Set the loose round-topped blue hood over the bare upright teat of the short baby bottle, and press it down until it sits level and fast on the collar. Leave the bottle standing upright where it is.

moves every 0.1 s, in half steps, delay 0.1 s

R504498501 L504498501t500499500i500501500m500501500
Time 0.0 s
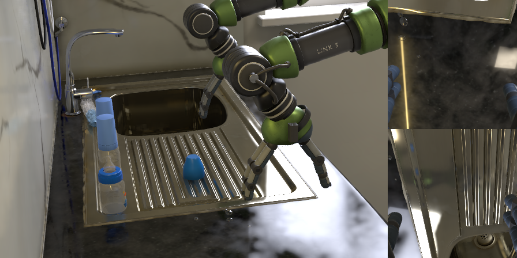C521 R520627618500600500401500484126t500425646i512574647m488574647e583540628 L538627509500600500599500516126t500575645i512426647m488426647e601540519

R500496500499500504500 L498496508498498506500t500491500i500509500m500509500
R492494500497500510500 L487496517494494513500t500488500i500512500m500512500
R483492501495500517500 L472496531491488522500t500489500i500511500m500511500
R477488501495500524500 L462496543487480529500t500489500i500511500m500511500
R474488503494500527500 L455494553487476536500t500489500i500511500m500511500
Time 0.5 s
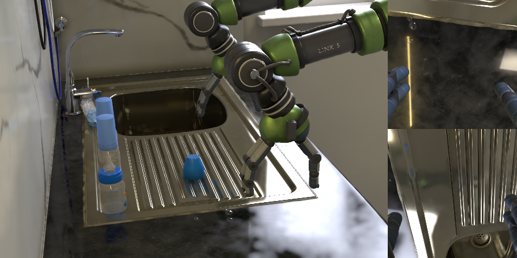C521 R517626618493600498402493484126t500425646i512574647m488574647e586543629 L534627512491599496597510521105t500562646i512440647m488440647e604544522

R472486502493500529500 L455494558488472538500t500489500i500511500m500511500
R474488505493500529500 L457494560490470539500t500489500i500511500m500511500
R474488505493500531500 L459494561494470540500t500489500i500511500m500511500
R475486505493500531500 L462494562497468539500t500499500i500501500m500501500
R478486504495500532500 L467492561499468539500t500495500i500504500m500504500
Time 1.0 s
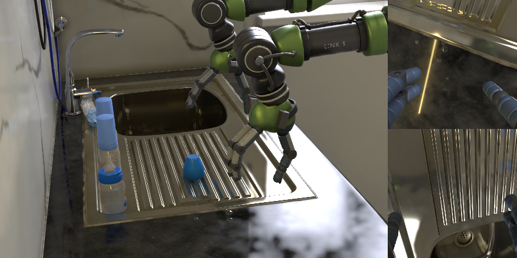C521 R511624618473596493405473485126t500425646i512574647m488574647e594550631 L524626524468593485585536538075t500546646i512455647m488455647e612550528

R482486505495502530500 L469490562502466536500i500504500m500504500
R484486506495502530500 L473490563505464537500i500504500m500504500
R486486506493500531500 L475492561509464534500t500499500i500501500m500501500
R488486507495500532500 L477492562510464535500t500493499i500505499m500505499
R490486505495500532500 L478494560513464533500t500500499i500500499m500500499
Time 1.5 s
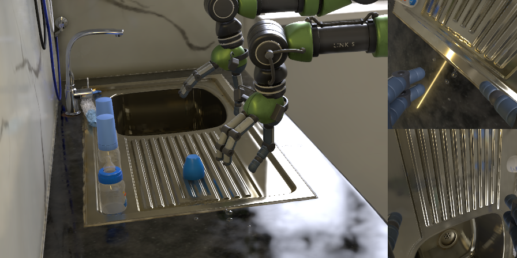C521 R507621619456589490412455487126t500425646i512574647m488574647e601554633 L518624534452585477565551556070t500544646i512457647m488457647e618554532

R490486505495500532500 L480492561515464532500t500495500i500505500m500505500
R492486506495500532500 L480494561516464530500t500502500i500499500m500499500
R492486506495500530500 L480492561519464529500
R494486506495500530500 L482496559521464527500t500502500
R494486506495500530500 L485496558524464526500i500499500m500499500
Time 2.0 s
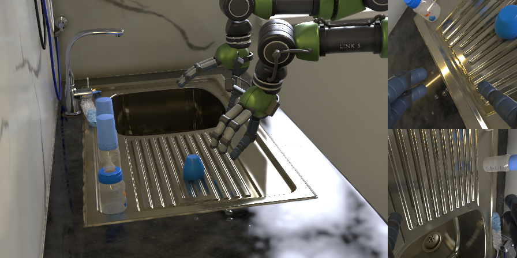C521 R504618620438578487423437489126t500425646i512574647m488574647e611559635 L513623546442576472538556574065t500542645i512459646m488459646e623557536

R496488505495502532500 L485496558526464525500
R498488506495502532500 L485496558528466525500
R501488504496502532500 L485496556528466523500
R501488504496500532500 L486498554531468522500
R501488504496500532500 L484498554532468520500
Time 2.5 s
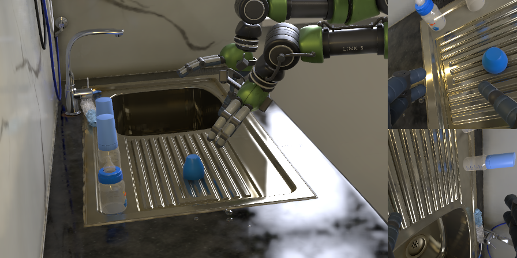C521 R503616622422561485440421492126t500425646i512574647m488574647e622564636 L509622559436571470506543590066t500542645i512459646m488459646e626558540

R501488504497500530500 L484498552533468521500
R501490504497502530500 L482500551534468519500
R503490503497502530500 L483500549536470519500
R503490503496502532500 L481502549537470517500
R504492501496500532500 L482502547537472515500
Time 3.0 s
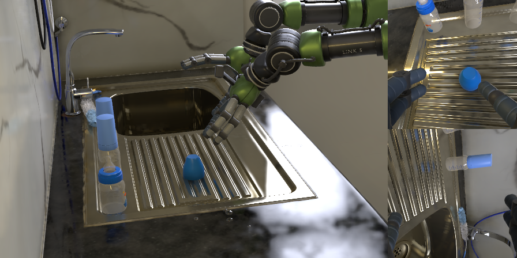C521 R502614623411543485457410494126t500425646i512574647m488574647e630566637 L505623569434570473482520596066t500542645i512459646m488459646e625557543

R504492501498500529500 L483502543535474515500
R502494499499500525500 L488504534530480511500
R504496499 L491502522520486508500
R502498499499500510500 L496500513
hold
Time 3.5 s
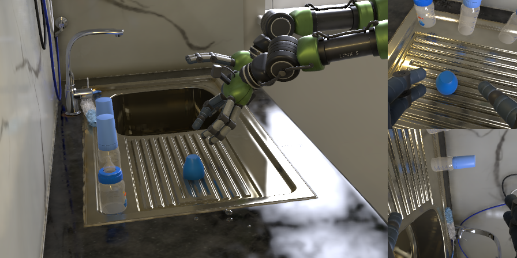C521 R502612623406529484471404495126t500425646i512574647m488574647e635566638 L502624576432570476468501595066t500542645i512459646m488459646e622555545

R502498499
hold
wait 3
L505496497
R504498499
hold
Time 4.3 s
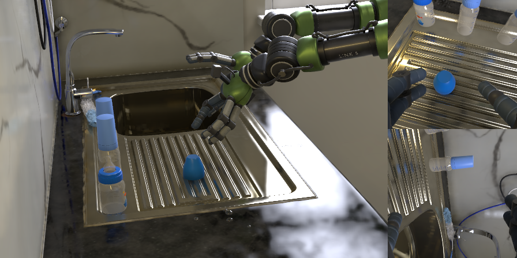C521 R502612623405528484472404496126t500425646i512574647m488574647e636566638 L502623576432570477468500595066t500542645i512459646m488459646e622555545

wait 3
R502496499
hold
Re498506499 L502496499e501508498
Le502514499
Re498518499 Le505522497
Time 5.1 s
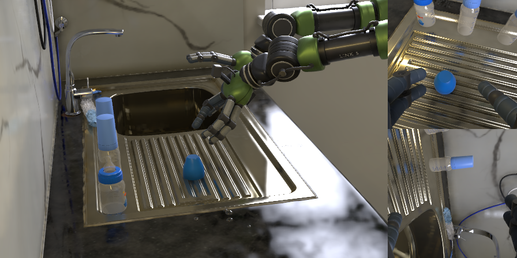C521 R502612623405528484472404496126t500425646i512574647m488574647e636567638 L502623576432569477468500595066t500542645i512459646m488459646e623556545

Re498522499 Le505526497
Re498526499 Le507530498
Re498530499 Le507534498
R501496498e498534499 Le507538496
Re498538499 Le507542496
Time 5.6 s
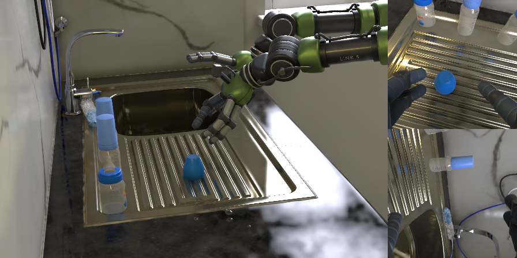C521 R502612623405528484472404496126t500425646i512574647m488574647e637573638 L502623576432570477468500595066t500542645i512459646m488459646e625562544

Re498542499 Le507546496
Re498546499 Le507550496
Re498548499 Le507552498
Re496552499 L502496499e505556497
Re494554498 Le504556499
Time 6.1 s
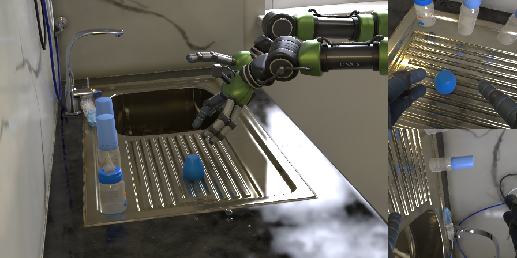C521 R502612623405528484472404496126t500425646i512574647m488574647e637579638 L502623576432570477468500595066t500542645i512459646m488459646e626570544

Re494556500 Le502558499
Re492556500 Le500558500
Re490556499 Le500558500
Re488556498 Le498556499
Re488556498 Le498556501
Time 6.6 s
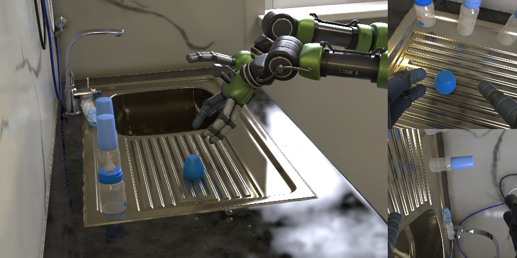C521 R502612623405528484472404495126t500425646i512574647m488574647e636593638 L502623576432569477468500595066t500542645i512459646m488459646e627584544

Re486556498 Le496556501
Re484556499 Le493556502
Re482556499 Le493554502
Re482554499 Le491554503
Re480554498 Le491552503
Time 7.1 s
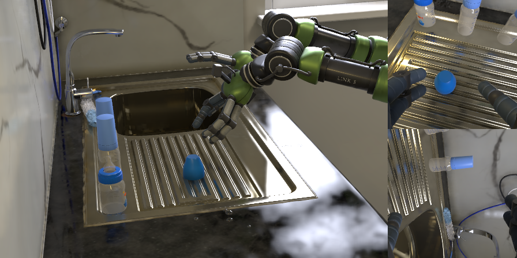C521 R502612623405528484472404495126t500425646i512574647m488574647e633604637 L502623576432569477468500595066t500542645i512459646m488459646e627595544

Re480554498 Le489552503
Re478554497 Le488552505
Re476554497 Le486552504
Re473554498 Le486550504
Re473552498 Le486550504
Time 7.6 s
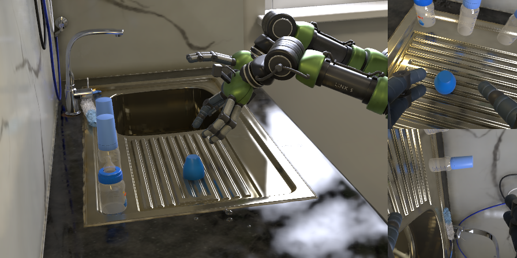C521 R502612623405528484472404496126t500425646i512574647m488574647e629615637 L502623576432569477468500595066t500542645i512459646m488459646e625606544

Re471550498 Le484548506
Re471550498 Le484548506
Re471548498 Le484544506
Re473542498 Le484540506
Re476534497 L502500499e486532504
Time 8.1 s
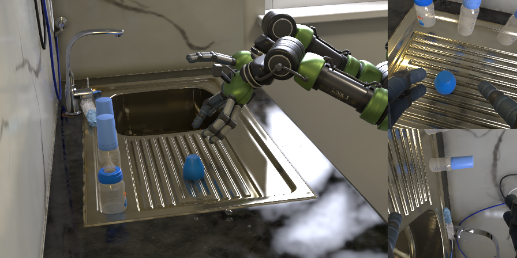C521 R502612623405528484472404496126t500425646i512574647m488574647e624624637 L502623576432569477468500595066t500542645i512459646m488459646e622615545

R502500499e480528498 Le488528505
Re482524499 Le489522503
Re484520497 Le491520503
hold
Re490512499 Le493512502
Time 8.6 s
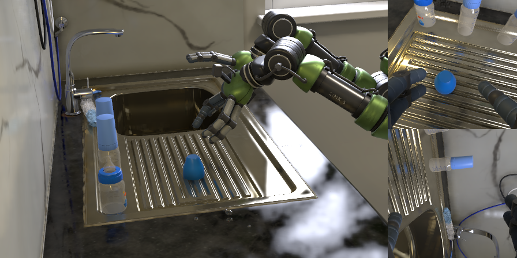C521 R502612623405528484472404496126t500425646i512574647m488574647e621629636 L502623576432569477468500595066t500542645i512459646m488459646e620620546

L502500499
hold
hold
hold
L493520489
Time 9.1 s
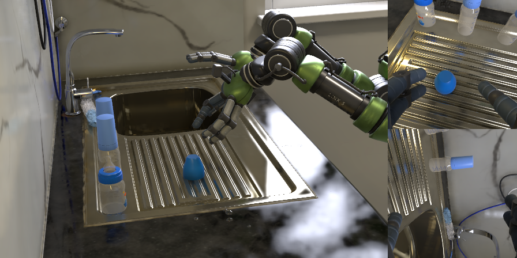C521 R502612623405528484472404496126t500425646i512574647m488574647e620630636 L502623576432570476468500595066t500542645i512459646m488459646e620621546

L482542482
L475566474
L475580474t500497500i500504500m500504500
L478580477501500502500t500496500i500503500m500503500
L484572485t500497500i500503500m500503500
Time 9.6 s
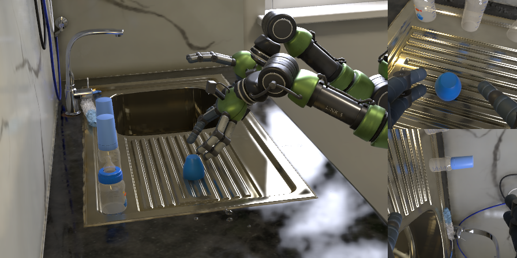C521 R502612623405528484472404496126t500425646i512574647m488574647e620630636 L497635572432570476467500595062t500540645i512461646m488461646e620621544

L490554491t500499500i500501500m500501500
L494536494t500495500i500504500m500504500
L497520497t500497500i500503500m500503500
Lt500496500i500503500m500503500
Lt500491498i500507499m500507499
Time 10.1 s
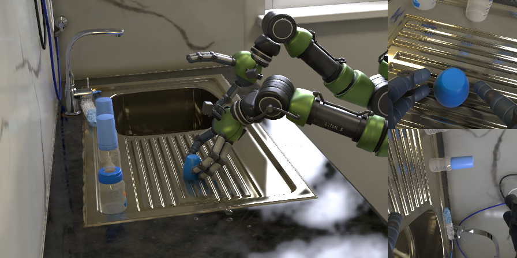C521 R502612623405528484472404496126t500425646i512574647m488574647e620630636 L496643571431569477467499595055t500536645i512464646m488464646e621622543

Lt500498500i500502500m500502500
Lt500494499i500505500m500505500
Lt500497501i500504501m500504501
hold
Lt500496501i500504500m500504500
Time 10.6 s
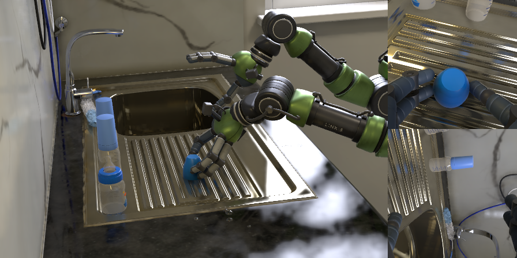C521 R502612623405528484472404496126t500425646i512574647m488574647e620630636 L496643571431569477468499595042t500529645i512471647m488470647e621622543

Lt500501500i500505500m500500499
L502500499i500505500
Li500505500
Lt500496499i500501499m500502500
Lt500490498i500504499m500506500
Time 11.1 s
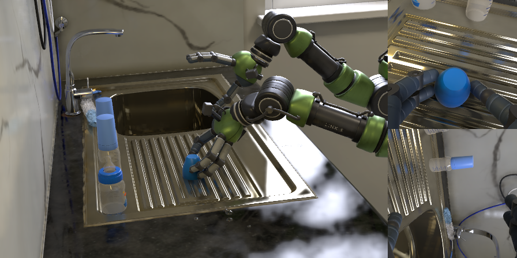C521 R502612623405528484472404496126t500425646i512574647m488574647e620630636 L496643571431569477468499595041t500530645i512475647m488470646e621622543

Lt500485497i500507498m500509499
Lt500486496i500509497m500510498
Lt500491498i500507498m500507498
Lt500493498
hold
Lm500507499
